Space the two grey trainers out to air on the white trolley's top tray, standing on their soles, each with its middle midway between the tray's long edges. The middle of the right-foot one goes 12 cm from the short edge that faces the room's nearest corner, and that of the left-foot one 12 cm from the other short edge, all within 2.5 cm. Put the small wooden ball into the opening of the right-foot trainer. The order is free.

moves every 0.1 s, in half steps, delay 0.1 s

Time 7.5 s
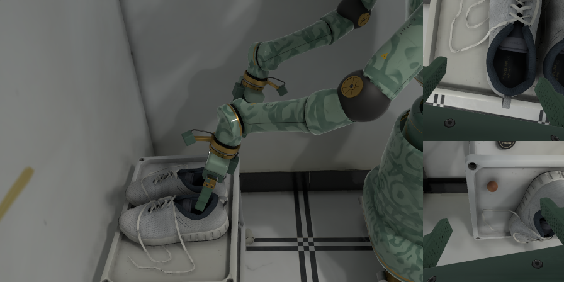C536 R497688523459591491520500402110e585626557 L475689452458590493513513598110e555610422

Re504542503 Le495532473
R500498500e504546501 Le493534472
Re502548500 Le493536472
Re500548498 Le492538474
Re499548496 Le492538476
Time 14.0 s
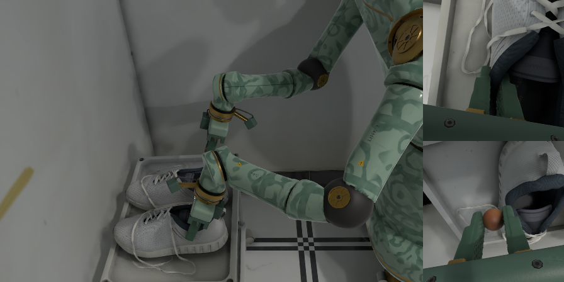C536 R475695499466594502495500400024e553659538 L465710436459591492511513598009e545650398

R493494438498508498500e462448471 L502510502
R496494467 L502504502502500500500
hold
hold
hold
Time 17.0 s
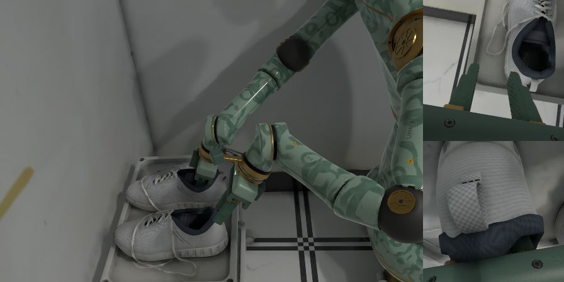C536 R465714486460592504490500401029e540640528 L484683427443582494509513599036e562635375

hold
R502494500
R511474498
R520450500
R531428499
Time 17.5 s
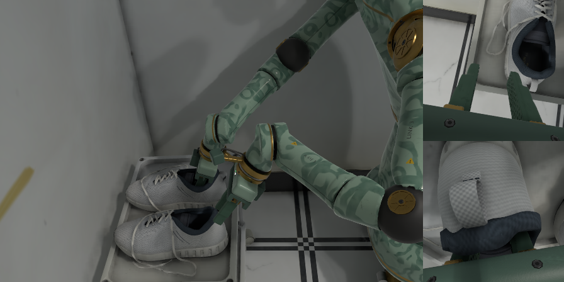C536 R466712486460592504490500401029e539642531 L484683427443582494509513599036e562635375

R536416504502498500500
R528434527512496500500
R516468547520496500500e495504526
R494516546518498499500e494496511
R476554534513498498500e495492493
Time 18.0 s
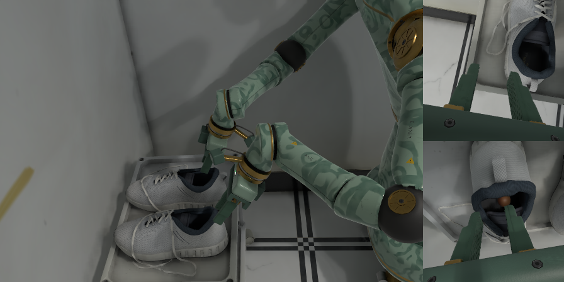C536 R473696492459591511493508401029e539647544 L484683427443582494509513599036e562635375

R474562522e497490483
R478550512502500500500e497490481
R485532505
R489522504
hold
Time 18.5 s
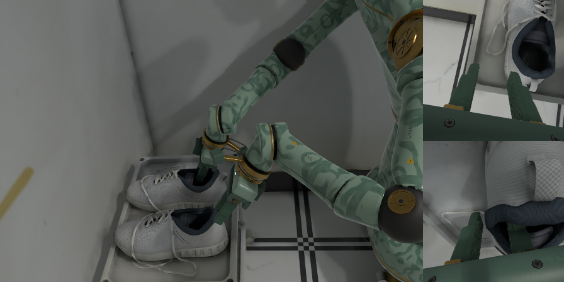C536 R468709496460591515493513401029e538645540 L484683427443582494509513599036e562635375

hold
hold
hold
hold
hold
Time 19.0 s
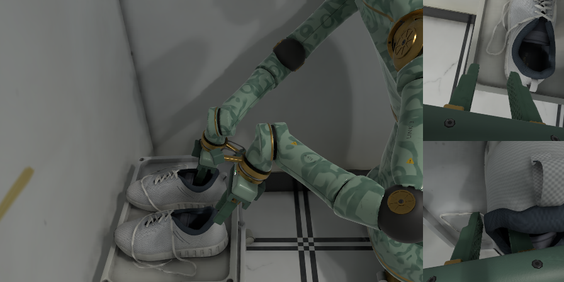C536 R467711497460591515493513401029e538645539 L484683427443582494509513599036e562635375

hold
hold
hold
hold
hold
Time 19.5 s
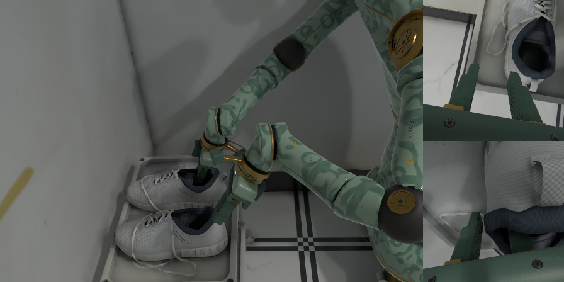C536 R467711497460591515493513401029e538645539 L484683427443582494509513599036e562635375

hold
R500500500500500500471
hold
hold
hold
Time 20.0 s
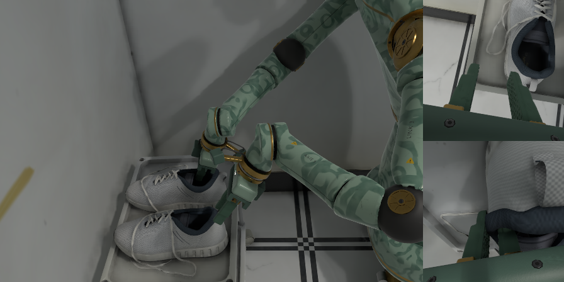C536 R467711497460591515493513401011e538645539 L484683427443582494509513599036e562635375

hold
hold
R502486498
R502474502
R503468519
R510472536
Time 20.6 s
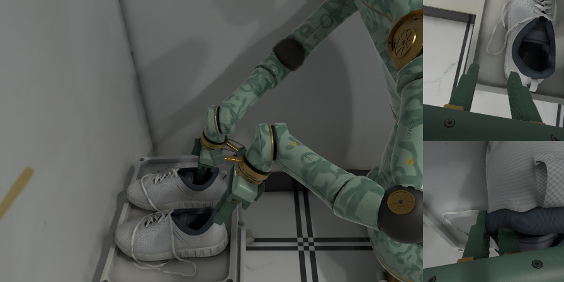C536 R467708497461591515493513401011e538646543 L484683427443582494509513599036e562635375

R514486549500498502500
R512500549
R508516534
R503522515
R501520504
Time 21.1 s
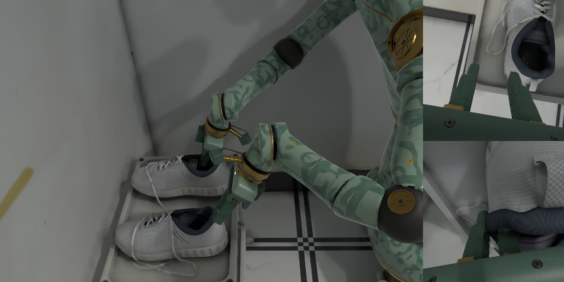C536 R470708507461591514494513401011e540652554 L484683427443582494509513599036e562635375

R500512500
R500504498
hold
hold
hold
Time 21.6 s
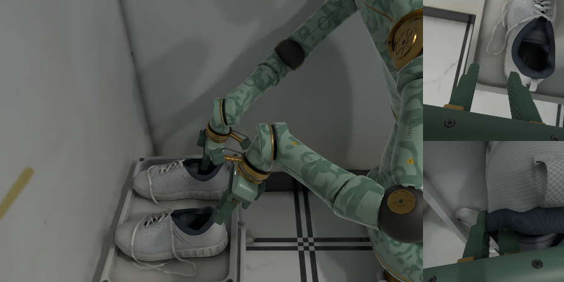C536 R470711508460590515494513401011e540652553 L484683427443582494509513599036e562635375

R500500500498500500525
hold
hold
hold
hold
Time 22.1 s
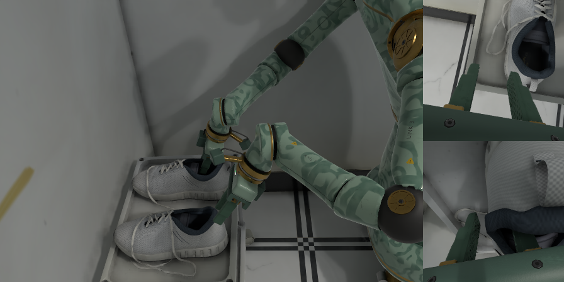C536 R470711508460591514494512401036e540652553 L484683427443582494509513599036e562635375

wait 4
R506484499
R515466497e500500514
R525450496502500502500e500502520
R533436498
R540432505501500506500
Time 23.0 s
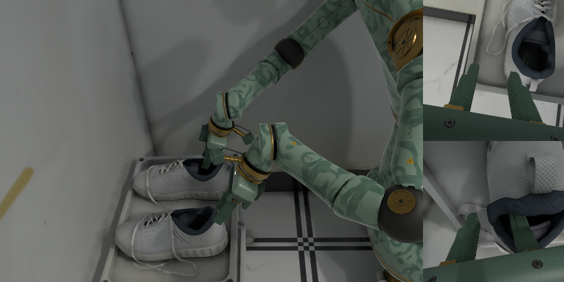C536 R473705507459590514494513401036e540652556 L484683427443582494509513599036e562635375

R546432514500500512500
R550436525502500514500
R554438528503502517500
R546448524503502515500
R533460520502502511500
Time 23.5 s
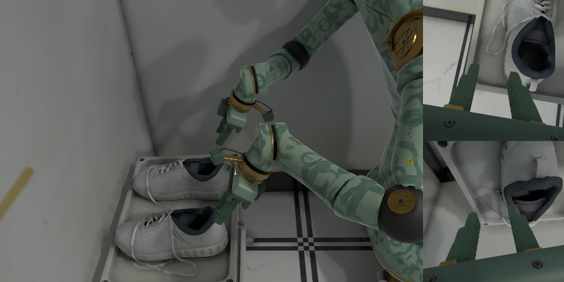C536 R486687511449585514493512401036e547659565 L484683427443582494509513599036e562635375

R520478514501502506500e510508510
R510492504502500502500
hold
hold
hold
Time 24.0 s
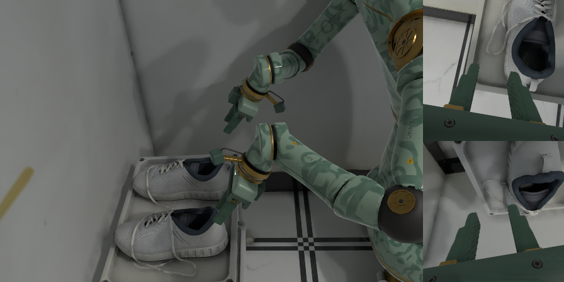C536 R491682513445582515492513401036e550661567 L484683427443582494509513599036e562635375

hold
hold
hold
hold
hold
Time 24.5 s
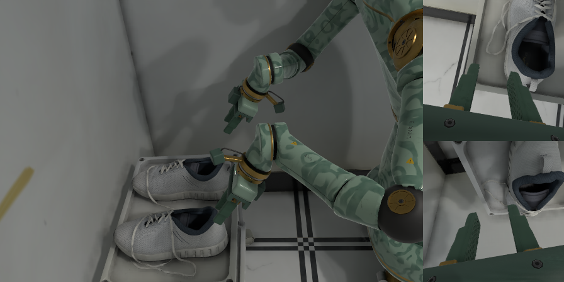C536 R491682513445582515492513401036e550661567 L484683427443582494509513599036e562635375

hold
hold
hold
hold
hold
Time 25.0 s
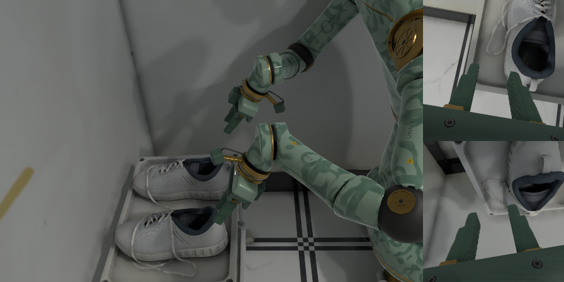C536 R491682513445582515492513401036e550661567 L484683427443582494509513599036e562635375

done
